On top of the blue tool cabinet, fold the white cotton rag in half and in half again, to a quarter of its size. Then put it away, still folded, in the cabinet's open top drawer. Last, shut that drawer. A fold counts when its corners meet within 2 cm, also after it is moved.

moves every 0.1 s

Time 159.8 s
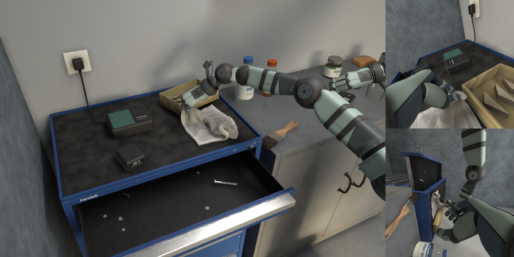C538 R616631470447570548419474448031t513518605i518561605m503561605r489561602e726575471 L489654482472587541583500556000t513471605i514458605m505462553r492464547e577605426

L506510495498500499500
L507511495
L508511495499500500500
L509512494
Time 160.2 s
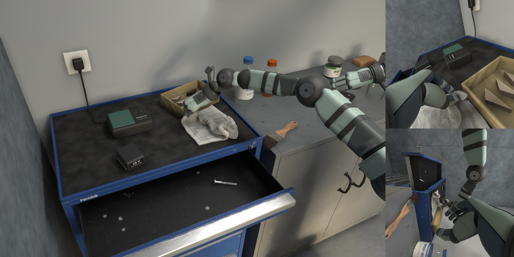C538 R616631470447570548419474448031t513518605i518561605m503561605r489561602e726575471 L491658481473588539583500556000t513471605i514458605m505462553r492464547e579604427

L508512494
L505507496
hold
hold
hold
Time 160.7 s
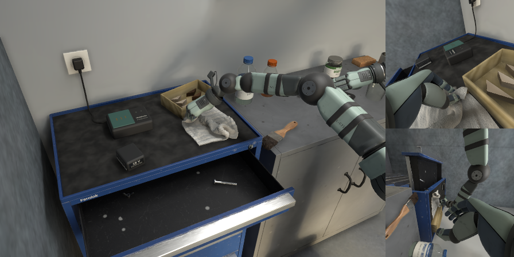C538 R616631470447570548419474448031t513518605i518561605m503561605r489561602e726575471 L493662479473588539583501556000t513471605i514458605m505462553r492464547e580603427

hold
Lt503471486i506527484m500500501
Lt501485494i502511494m500501504r500501503
Lt500502499i499492500m500502507r500502506
Lt500508500i499484501m500500505r500501505
Lt500510500i499485499m500499504r500500505
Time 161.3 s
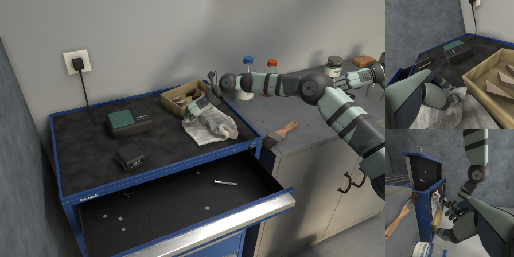C538 R616631470447570548419474448031t513518605i518561605m503561605r489561602e726575471 L493662479473588539583501556000t513471604i514453605m505464558r492466551e580603427

Li499490499m500500502r500500503
Lt500503500i500498500m500500502
hold
Lt500497500i500499500m500500501
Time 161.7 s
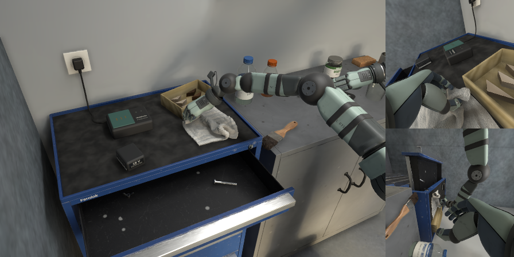C538 R616631470447570548419474448031t513518605i518561605m503561605r489561602e726575471 L493662479473588539583501556015t513479604i513441605m505463561r492466555e580603427

Lt500491499i500504499r500500499
Lm500500497r500500497
L501497499m500500497
L501493497501500500500t500506501i500499501m500500501r500500502
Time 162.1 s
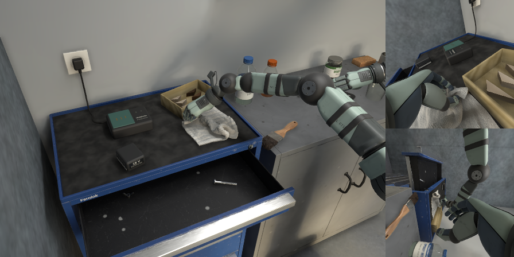C538 R616631470447570548419474448031t513518605i518561605m503561605r489561602e726575471 L493662479473588539583501556005t513471604i513445605m505463559r492466553e580603427

L503488494502500501500
L504486493504500502500e508485498
L504485493507500504500
L503487493510500507500m500500501
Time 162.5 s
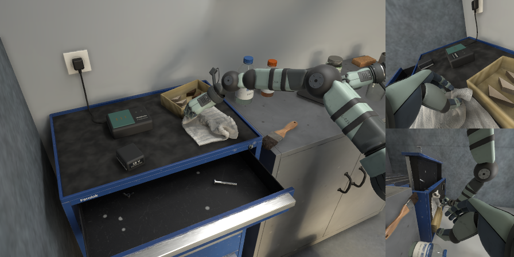C538 R616631470447570548419474448031t513518605i518561605m503561605r489561602e726575471 L494657477471585544583500556013t513478605i513443606m505463562r492466556e584596426

L503489494513500509500
L502492496511500508500
L501496497
hold
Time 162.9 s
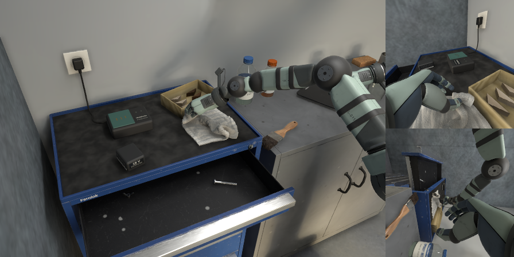C538 R616631470447570548419474448031t513518605i518561605m503561605r489561602e726575471 L495653476463574555583500556013t513479605i513443606m505463562r492466556e586590424

hold
hold
hold
L501499499501500500500
L500498499
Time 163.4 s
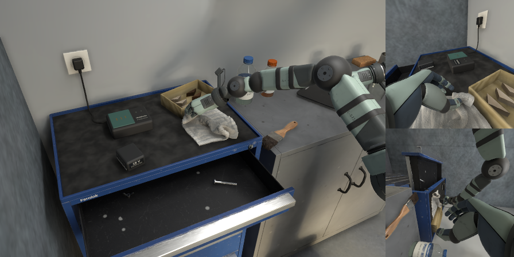C538 R616631470447570548419474448031t513518605i518561605m503561605r489561602e726575471 L495653476463574555583500556013t513479605i513443606m505463562r492466556e586590424

hold
hold
hold
Rt503502500i500504500
Rt524514498i501519499m500511503r500504501
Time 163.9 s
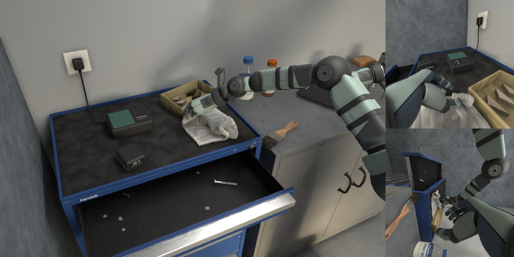C538 R616631470447570548419474448031t515519605i518563605m503562605r489561602e726575471 L494653476463574556583500556013t513479605i513443606m505463562r492466556e586590424

Rt540531488i502538493m500532502r499521501
Rt539546473i503546484m500549493r497539495
Rt516552464i503535481m501549482r496548483
Rt494543467i502519486r497537480
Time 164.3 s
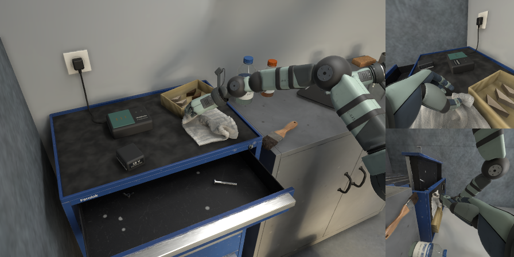C538 R616631470447570548419474448035t561563581i521609592m503610601r487600598e726575471 L494653476463574556583500556013t513479605i513443606m505463562r492466556e586590424

Rt489523482i501509492
Rt493507496i499500500m500503498r500508493
Rt498494505i495482514m499483511r500495505
Rt495482511i492454523m499443512r502461518
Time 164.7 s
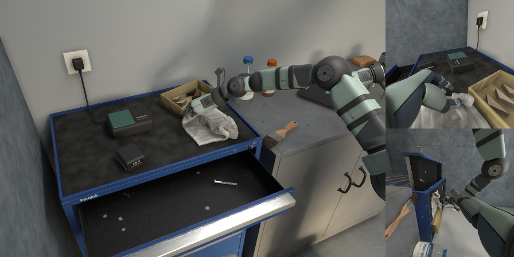C538 R616631470447570548419474448015t550582568i519606595m503612599r485615588e726575471 L494653476463574556583500556013t513479605i513443606m505463562r492466556e586590424

Rt485471510i494435516m501420484r505425502
Rt475464501i498443505m502437461r506427469
Rt475468494m502472461r504457455
Rt484481494m501494480
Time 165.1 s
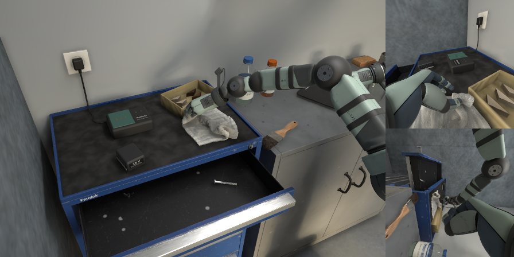C538 R616631470447570548419474448000t525543571i514542605m505537566r492534562e726575471 L494653476463574556583500556013t513479605i513443606m505463562r492466556e586590424

Ri500497499
Rt497498498i500498499r500500497
R492501499497502500500t499499499 L501498496498503501500
R477504497491504500500t498499498 L501495492493510502500
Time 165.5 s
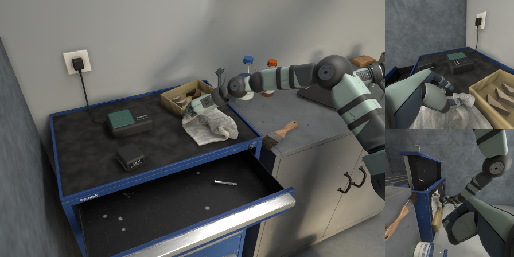C538 R615631470447571547418473449000t520538569i515540604m505536562r492534556e724575471 L495653476463575555584501554013t513479605i513443606m505463562r492466556e586589423

R466507496487505500500 L500493490491514502500
R461508495486506500500 L499492488490515502500
R462507495486506500500 L500492488490516503500
R464507496486506500500 L501492489490516503500
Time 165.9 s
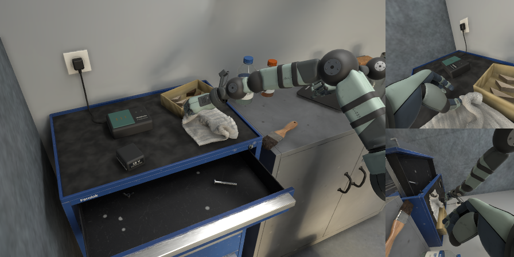C538 R597635468452581534414464465000t518538567i514540604m505536562r492534556e706573472 L495650471473582550594513530013t513479605i513443606m505463562r492466556e587584420

R465507497486506501500 L502491489490516503500
R464508497486507501500 L501491489490516503500
R464508497486506501500 L501492490490516503500
R465508497487506500500 L501493490490515502500
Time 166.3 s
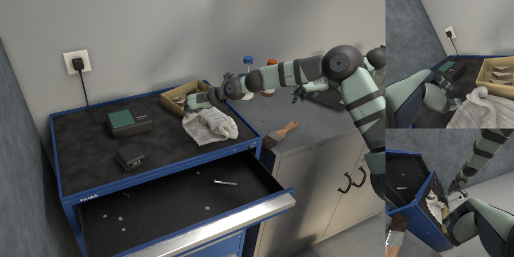C538 R581639467454586521411458482000t518538567i514540604m505536562r492534556e690576473 L495647467480588543598520505013t513479605i513443606m505463562r492466556e587580416

R467508499489505500500 L502493490490515502500
R469509499491504500500e470519503 L502494490490516503500
R471511500493503501500 L502495490490516503500
R472512502495502501500 L502495490490515503500
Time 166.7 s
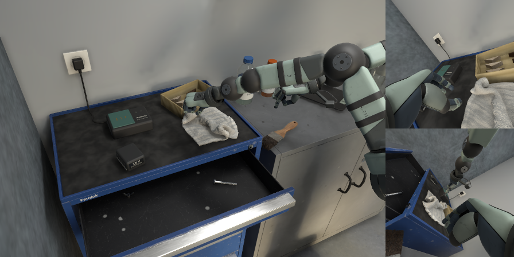C538 R568643466456589513410456492000t518538567i514540604m505536562r492534556e677583473 L495645463484593534596523482013t513479605i513443606m505463562r492466556e585577412

R473512503496502500500 L502496490490516503500e495500497
R473511502496502500500 L502497490490516503500
R473511502497502501500 L502497490490516502500
R473512502497502501500 L503496491490516502500
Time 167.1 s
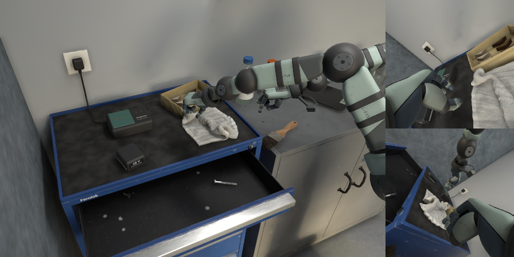C538 R555648467456589509410456497000t518538567i514540604m505536562r492534556e665591472 L495644458487597523587522457013t513479605i513443606m505463562r492466556e584576410

R473512502496502500500 L503496490490515503500
R473511502496502500500 L503496490490515503500
R474511502496502501500 L503496493492512502500
R474512502496502501500 L502498496496506501500
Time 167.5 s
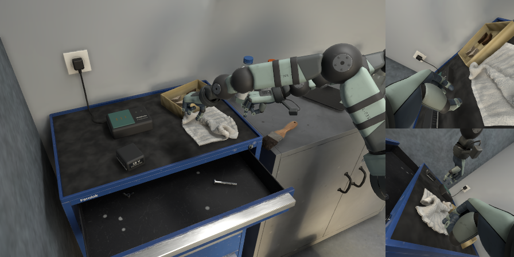C538 R543654468456590504410456502000t518538567i514540604m505536562r492534556e655601467 L496643454487598512575517437013t513479605i513443606m505463562r492466556e582575408

R480509501497501500500
R492503500
R500499500
hold
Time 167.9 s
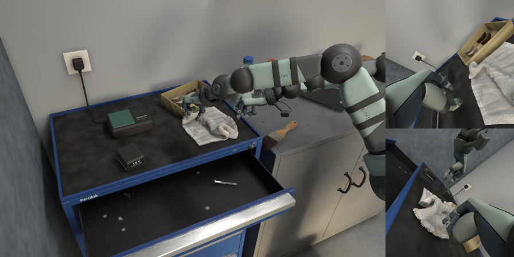C538 R537656468456590502410456504000t518538567i514540604m505536562r492534556e650606464 L496643454487599511574517435013t513479605i513443606m505463562r492466556e581575408

R502499500500500501500 L502498500
hold
hold
R502499499
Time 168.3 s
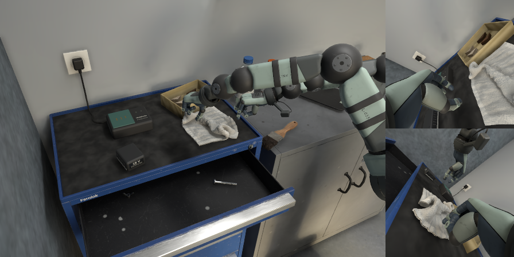C538 R537657468456590502410456504000t518538567i514540604m505536562r492534556e650606464 L496643454487599511574517435013t513479605i513443606m505463562r492466556e581575408

hold
L503498500
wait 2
R502499500 L502499500
hold
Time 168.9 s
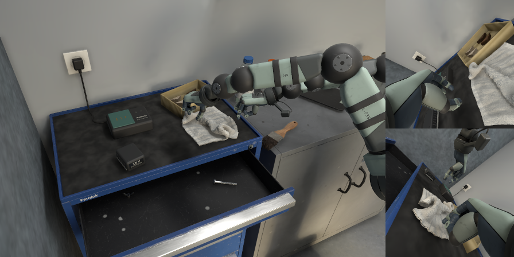C538 R537656468456590502410456504000t518538567i514540604m505536562r492534556e650606464 L496643454487599511574517435013t513479605i513443606m505463562r492466556e582575408

Li500499500
Lt513494500i500492500m500501504r500501501
Lt533480493i500473498m499492525r500500515
Lt541463480i506449485m496457542r497481538
Lt529452467i508450478m497419525r494438539
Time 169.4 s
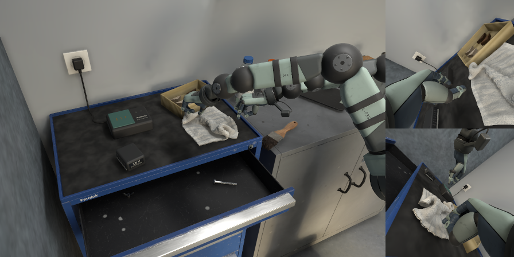C538 R537656468456590502410456504000t518538567i514540604m505536562r492534556e650606464 L496643454487599511574517435015t545461599i514414603m504454591r491465575e582575408

Lt502451462i507470482m500421499r493416510
Lt491468475i505488491r497434487
Li503494493m501485489
Lt494495497m500493493r500491492
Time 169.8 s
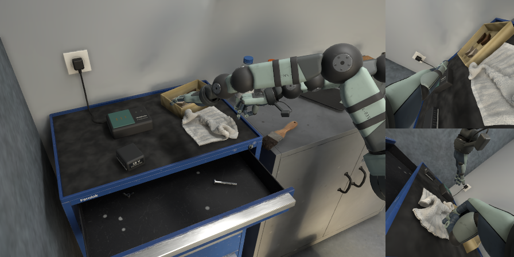C538 R537656468456590502410456504000t518538567i514540604m505536562r492534556e650606464 L496643454487599511574517435023t550414563i522381584m504376591r485382585e582575408

R501500500 Lt496499501m500495495r500496497
R497506503500500502500 Lt498500501m500496496
R492512505500500504500 Lt499500500
R491514506500500504500 Lr500500499
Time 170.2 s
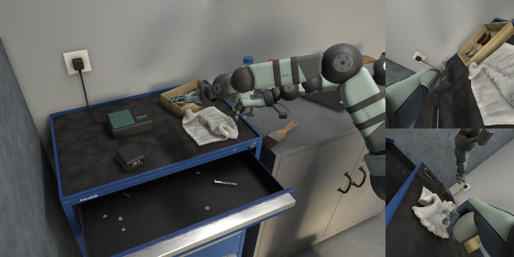C538 R535659470453588502412453504000t518538567i514540604m505536562r492534556e648610464 L496643454487599511574517435024t546413563i522382584m504371586r485378582e582575408

R493514505501500504500 Lr500499498
R497513503501500503500 Lr500500499
R500512501
R501512500
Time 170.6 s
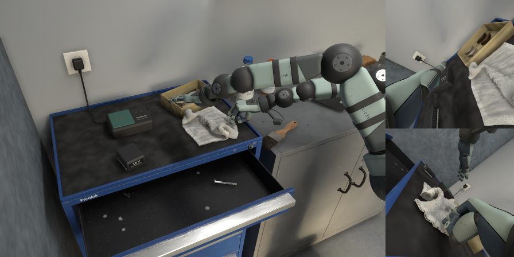C538 R532665471450587503413450504000t518538567i514540604m505536562r492534556e646617463 L496643454487599511575517436024t546413563i522382584m504371586r485378581e582575408

R501510500
R502506499
R503504499
Ri500499500
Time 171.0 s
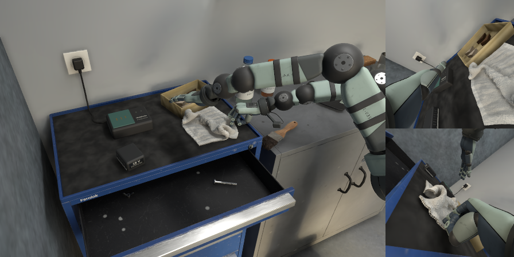C538 R532667471449586503414449504000t518538567i514541605m505536562r492534556e646619463 L496643454487599511574517435024t546413563i522382584m504371586r485378581e582575408

hold
Ri500498499
R505503496500500497500
R509503491499500494500i500498499
R511503488499500493500i501494498
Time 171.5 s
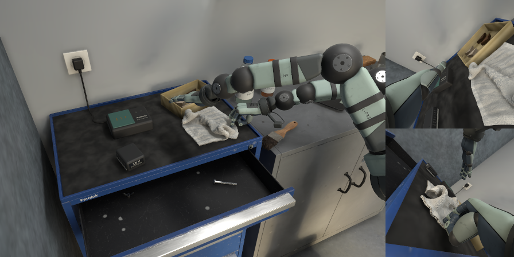C538 R533667470452588502412452504000t518538567i514543605m505536562r492534556e646617463 L496643455487599511574517435024t546413563i523381584m504371586r485378581e581575408

R513503488500500493500i501494498
R513503489500500493500i501493498
R513503489499500493500
R512503488499500493500i501493497
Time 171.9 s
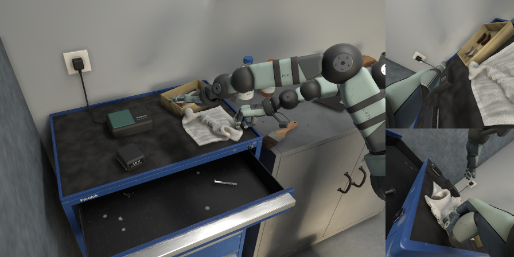C538 R538667466460592502408460505000t518538567i514542605m505536562r492534556e648610463 L496643454487599511574517436024t546413563i523381584m504371586r485378581e581575408

R512503488499500492500e501495499
R513503488499500492500i501494497e500495499
R513504489500500493500i501494497
R513504489500499493500i501493497
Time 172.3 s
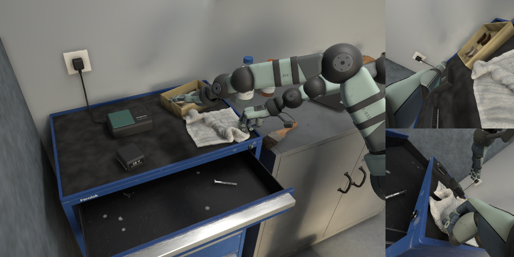C538 R542667462469595502405469505000t518538567i515538603m505536562r492534556e649606463 L496643454487599511574517435024t546413563i523381584m504371586r485378581e581575408

R512504489499499493500
R508504492499500495500i501494497
Ri501495498 Li500498497
Ri501496498
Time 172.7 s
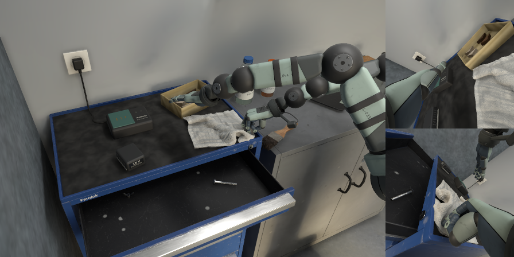C538 R545667459474597501403474505000t518538567i516533601m505536562r492534556e649604462 L496643454487599511574517435025t546413563i523381584m504371586r485378581e581575408

hold
L503500501501500500500
L509505509504498497500
R503504499i500499500 L516511517506496493500
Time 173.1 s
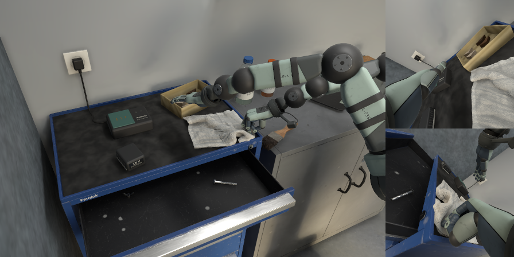C538 R545667459475597501403475505000t518538567i516531600m505536562r492534556e649604462 L499645457490598515576517438024t546413563i522381584m504371586r485378581e582575408

R503505499 L520514521507495491500
R503506499 L520515521508495491500
L520515521508495491500
R503507499 L519515521508495491500
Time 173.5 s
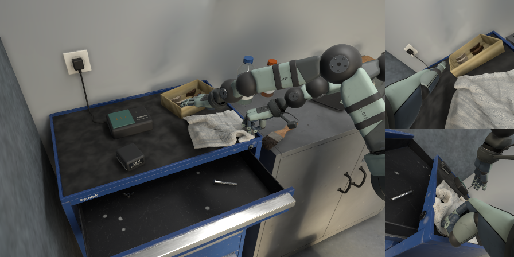C538 R545667459474597501403474505000t518537567i516531601m505536562r492534556e649604462 L507651467503597526583512445024t546413563i522381584m504371586r485378581e582577410

R503508499 L519515521508496491500
L518515520507496491500
R503509499i500501500 L514515518507496492500
R503510499 L508515514506496494500
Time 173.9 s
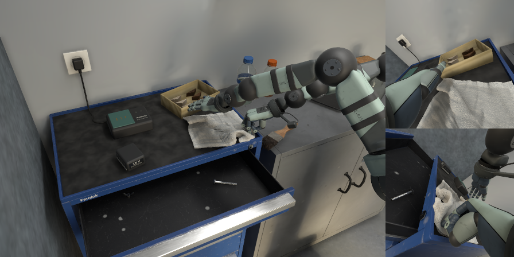C538 R545667459474597501404474505000t518537567i516531600m505536562r492534556e649604462 L514658475513592537587507452024t546413563i522381584m504371586r485378581e581579412

Ri500502501 L501515509504497496500
R503511499i499503502 L496514506503498497500
L497509503
Ri499504502 L499503501501500499500
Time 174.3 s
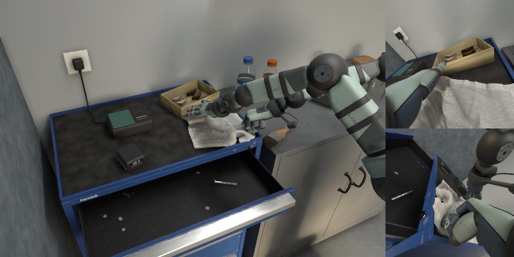C538 R545667459474597501404474505000t518537567i516531600m505536562r492534556e649604462 L513663478515590540589505454025t546413563i522381583m504371586r485378581e577583413

Ri499503502
Ri499504502
hold
Ri499505501
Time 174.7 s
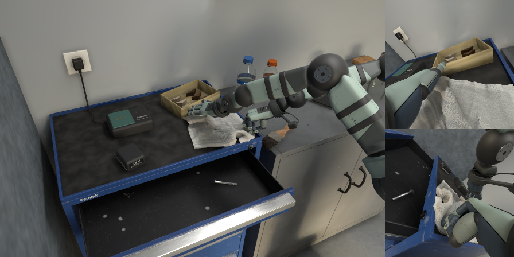C538 R546667459474597501404474505000t518535568i516533602m505536562r492534556e649604462 L514662478516590541589505454025t546413563i522381583m504371586r485378581e577584413

Ri499505501
Ri499506502 L498501501
L498501501
Ri499507502
Ri498508502
Ri498509503
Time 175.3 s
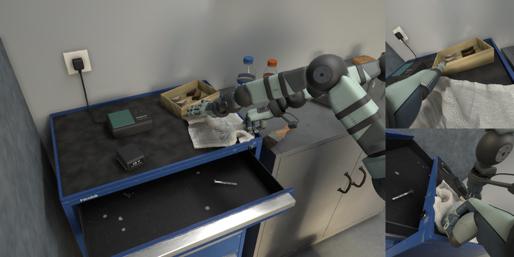C538 R545667459474597501404474505000t518536568i516533602m505536562r492534556e649604462 L513663478516590541589505454025t546413563i522381583m504371586r485378581e576584413

Ri498509503 L498501501
R501513499i498510503 L495501503
R501514499i498510503 L492501504
R501515499i498511503 L491501505i500499498
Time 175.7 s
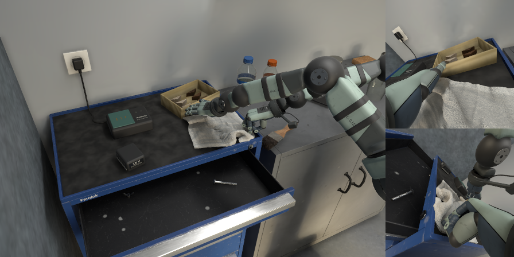C538 R546667459474596501404474505000t518536568i515535603m505536562r492534556e649604462 L511663479516590541589505454025t546413563i522380583m503371586r485378581e575586413

R501516499t500501500i498511503 L491501505
Ri498512503 L491501505
Ri498513504 L491501505
Ri497513504 L490501505
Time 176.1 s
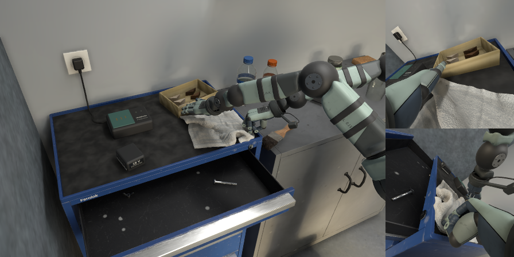C538 R546667459474596501404474505000t518536568i515535603m505536562r492534556e649605462 L507663481516590541589505454024t546413563i522382584m503371586r485378581e572589413

L490501505
Ri497514504 L490501506
Ri497516504 L492502504
Ri497518505 L496501502
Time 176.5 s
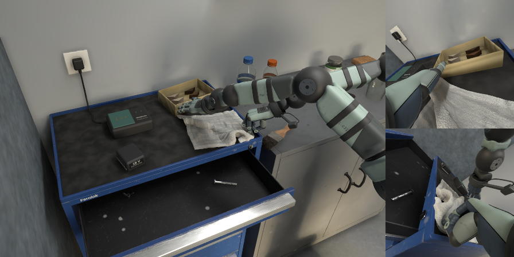C538 R546667459473596501404473505000t518537568i515537604m505536562r492534556e649605462 L504663483515590541589505454024t546413563i522382584m503371586r485378581e570592413

Ri497518504 Lm501500499
Ri497517504
Ri497516503
Lm500499500
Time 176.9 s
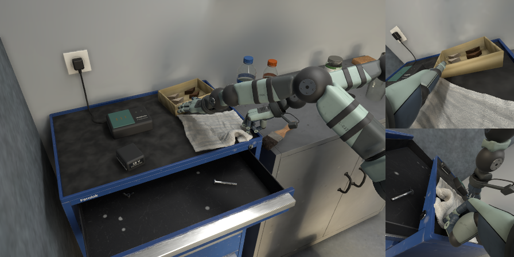C538 R546667459473596501404473505000t518537568i514544606m505536562r492534556e649605462 L504663483515590541589505454024t546413563i522382584m504372585r485378581e570592413

hold
Ri498509501 L498502501
hold
Ri498507501 Lm500503503
Ri499507501
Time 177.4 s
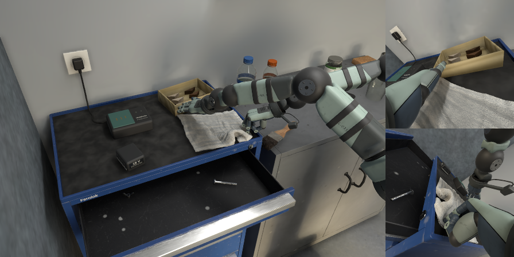C538 R545667459473596501404473505000t518537568i514544606m505536562r492534556e649605462 L504663483515590541589506454024t546413563i522381584m504372587r485378581e569592413

Ri499506501 Lm500500499
Ri499505501 L499501500
Ri499505501 L496501502
Ri499504501 L493502504m500499499
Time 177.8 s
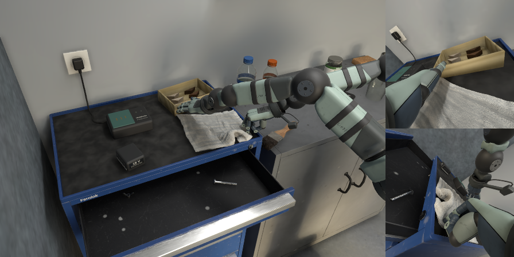C538 R545667459473596501404473505000t518537568i514544606m505536562r492534556e649605462 L503663484515590541589505454024t546413563i522381584m504372586r485378581e569593413

L492502504m500500501
Ri499503501 L492502504m500500501
Ri499502500 L494501503m500499499
Ri500501500 L497501502
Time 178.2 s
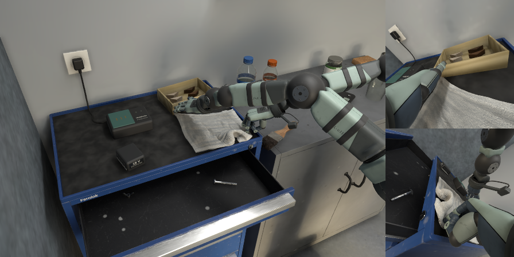C538 R545667459473596501404473505000t518537568i514544606m505536562r492534556e649605462 L500664485516590541589505454024t546413563i522381584m503372587r485378581e567596413

hold
Ri500499500 Lm500500499
L500500500499500500500i500498497m500500499
Ri500499500 Lm500501500
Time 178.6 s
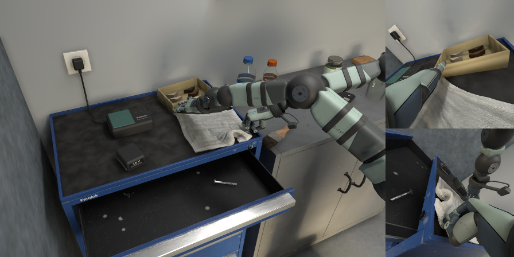C538 R545667459473596501404473505000t518537568i514543605m505536562r492534556e649605462 L500664485515590540589505454023t546413563i522381584m504374590r485378581e567597413

R503515499i500499499 L502501500i500498496m500497496
R503512499i500498499 L505501498i501497496
R503510499 L508500496500501500500
R504507498i500496499 L510500496i500500499
